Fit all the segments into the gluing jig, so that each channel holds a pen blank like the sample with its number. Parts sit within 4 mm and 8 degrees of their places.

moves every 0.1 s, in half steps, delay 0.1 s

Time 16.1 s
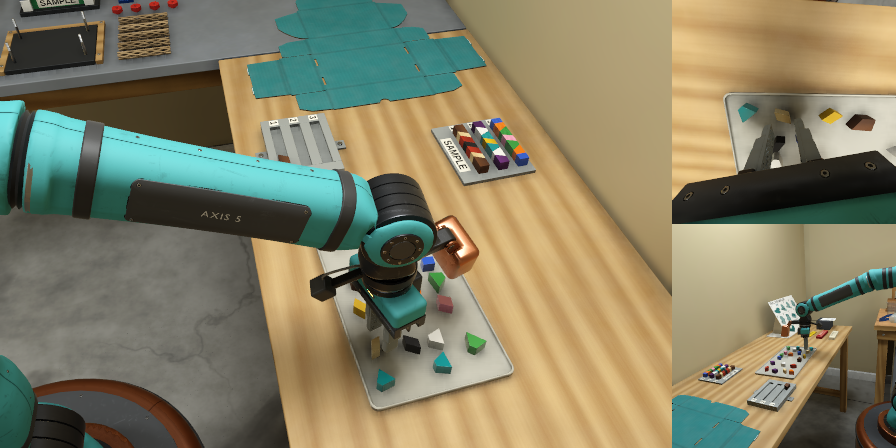C546 R519681369500600500450500587029

R497508501500498500500
R497518501
R497526501
R497526501
R497520501
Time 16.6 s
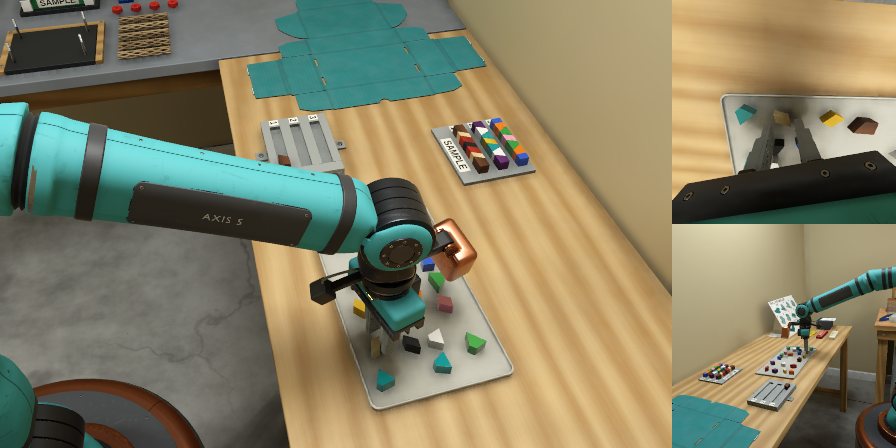C546 R519685370500600500449500586029

R497512501
hold
hold
R498498499500498500484
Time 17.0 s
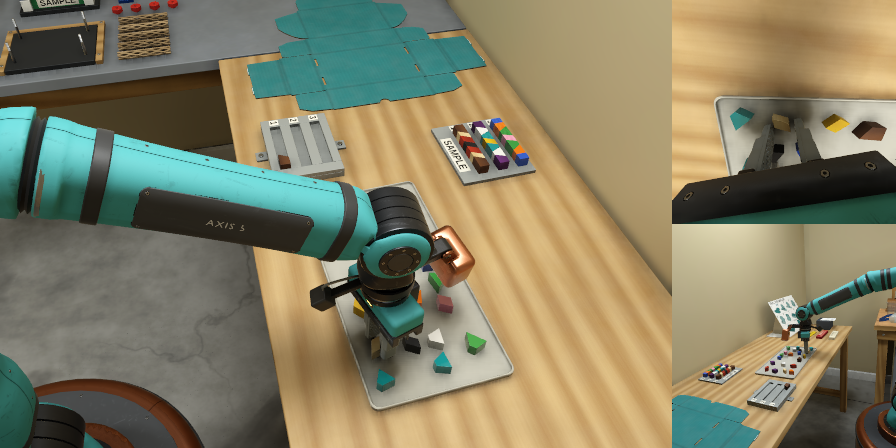C546 R519687370500600500449500586029

hold
hold
hold
hold
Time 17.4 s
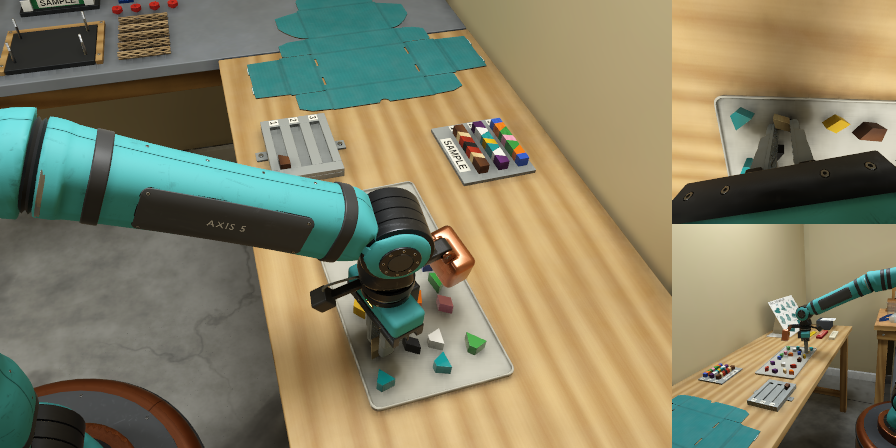C546 R519687369500600500448500586018

hold
R497470501
R497444505
R489434522503494499500
R479446546502484501500
R463466583503472502500
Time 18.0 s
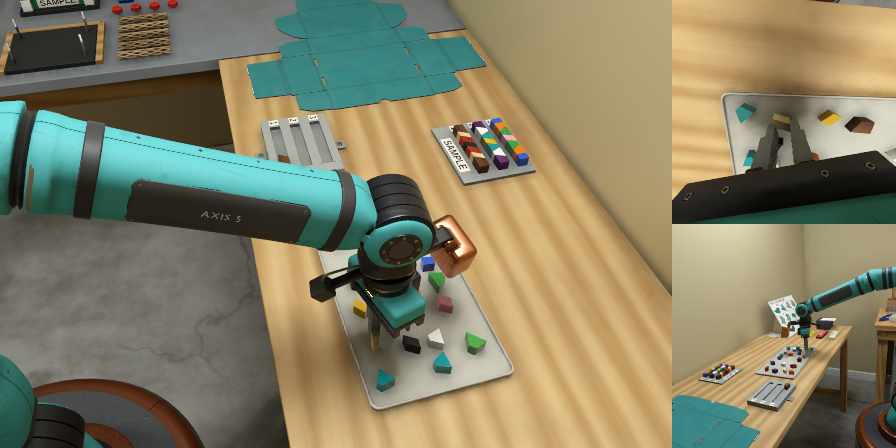C546 R518680371500600500447500585018

R453474615505460503500
R445480637507454505500
R440484647506450505500
R439488650506448505500
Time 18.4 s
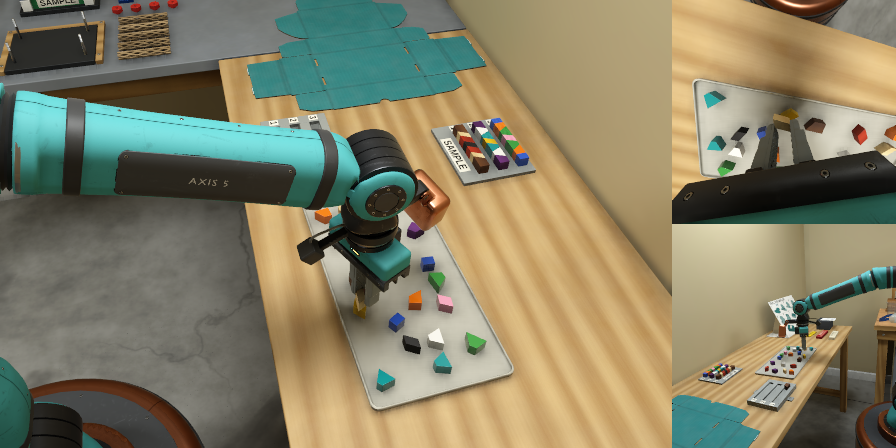C546 R511676389498600502430497571018

R437490651506448506500
R436492651506446508500
R437494650506448508500
R436496650505448509500
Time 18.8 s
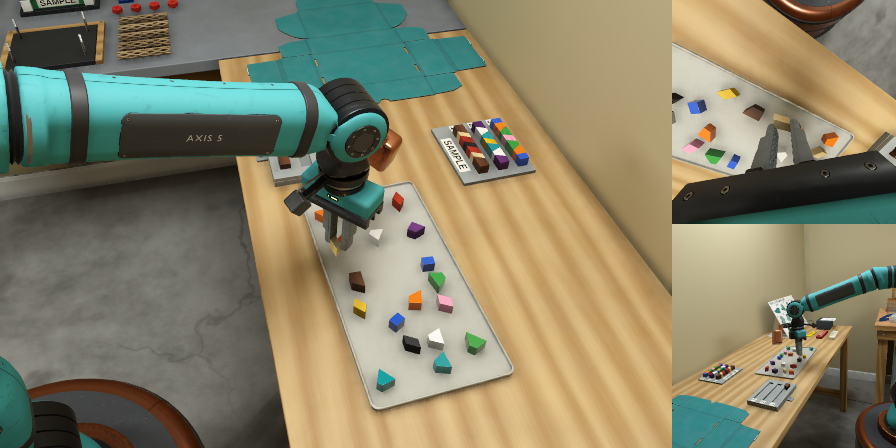C546 R501674414494600503412494548018

R436498650504448509500
R436502650503448507500
R437504649502446508500
R438506649502448508500
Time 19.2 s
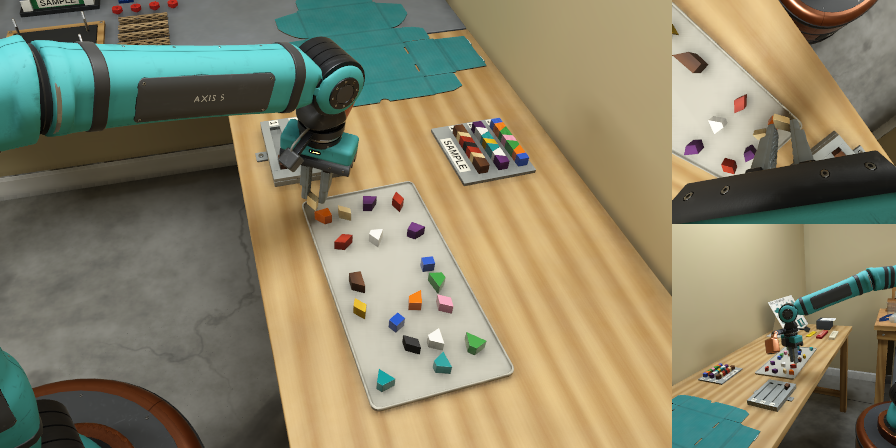C546 R492674438490599502403489520018

R438508647502448510500
R443510640501452508500
R447512625502456508500
R459518598502464506500
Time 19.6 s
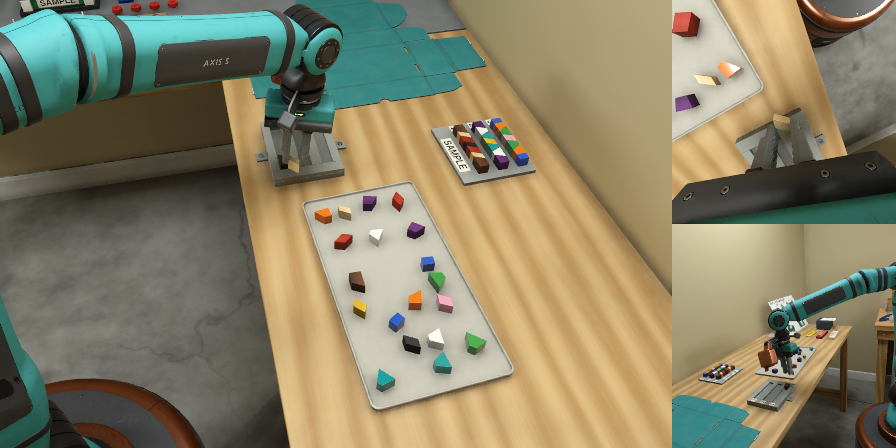C546 R482676461485599498401485492018

R470522571502474504500
R483518540
hold
hold
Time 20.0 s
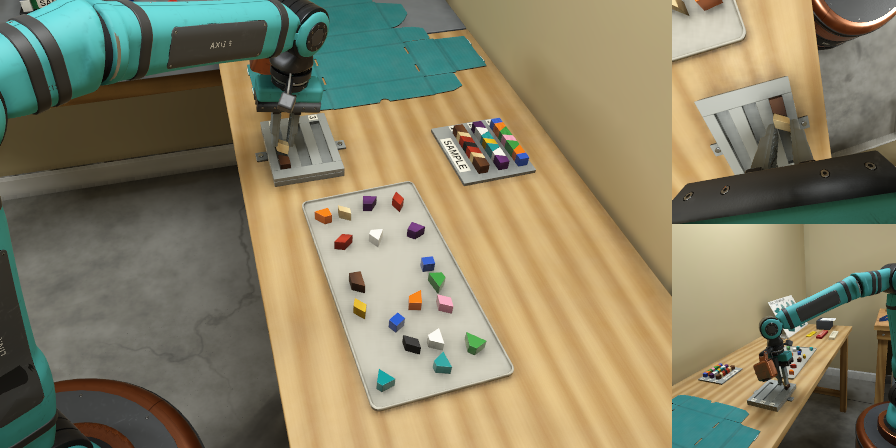C546 R477679473484599496404483478018

hold
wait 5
R501496496
hold
hold
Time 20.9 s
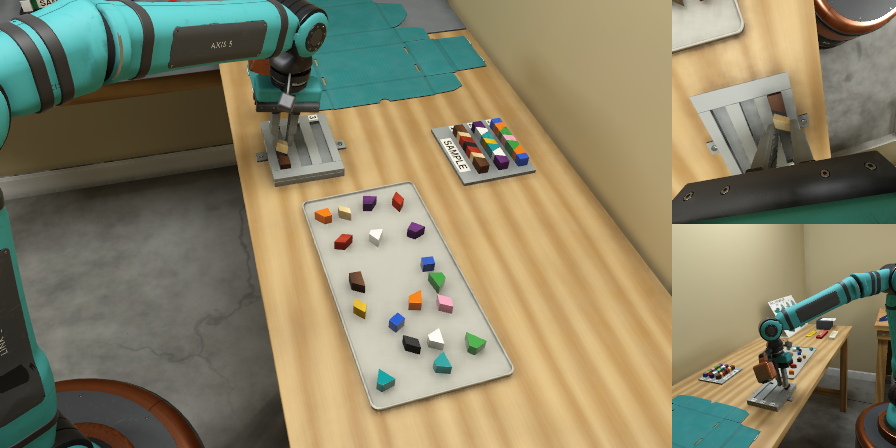C546 R477679473484599496404483478018

R501498496
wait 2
R499500498
R499504498500498500500
R499508498
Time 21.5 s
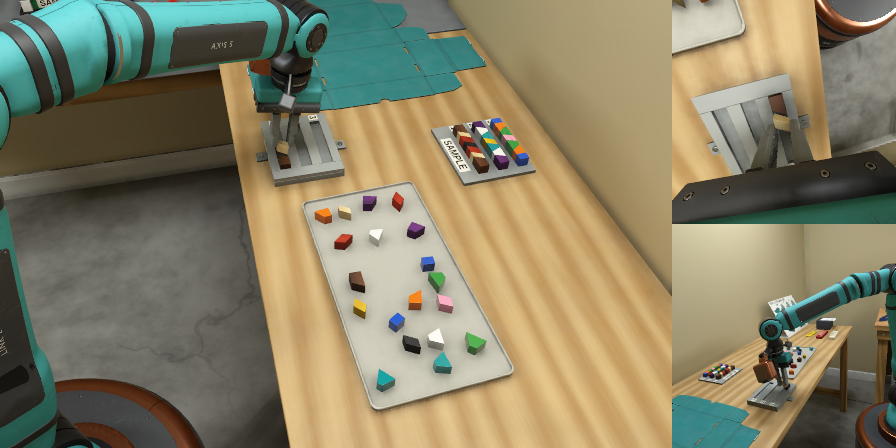C546 R477679473484599496404483478018

R499512498
R499512498
R499512498
R500510498
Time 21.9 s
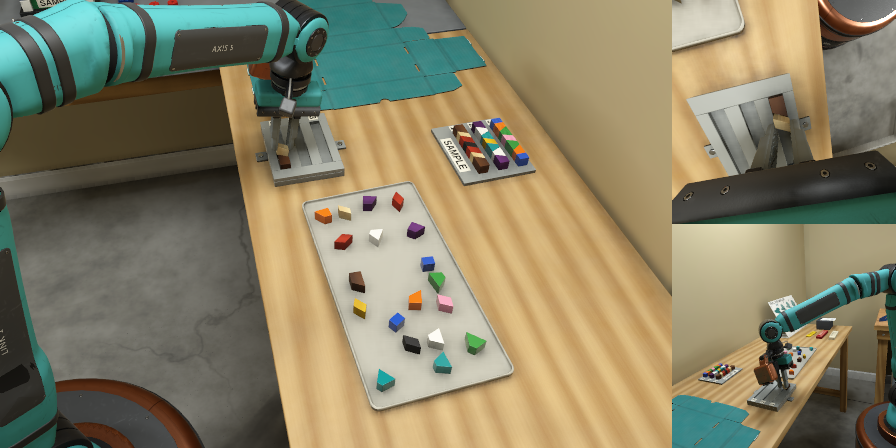C546 R477682473484599496404483477018

R502508500
R504506499500500498500
R502504499502500492500
R499504494504500484500
